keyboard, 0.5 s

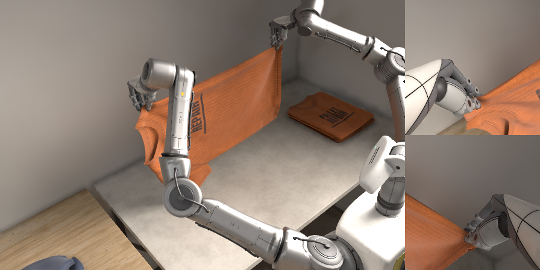R 231 694 1486, -12 98 16, -61 -20 77, 0, tips 17 42 135, 26 55 136, 4 53 135, -11 52 131. L -243 692 1112, -13 98 16, 60 21 -77, 0, tips 17 -40 135, 26 -54 136, 7 -56 136, -11 -51 132. Base. Camera 1195, -5 60 80, 100 8 0

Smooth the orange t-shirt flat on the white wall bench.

-
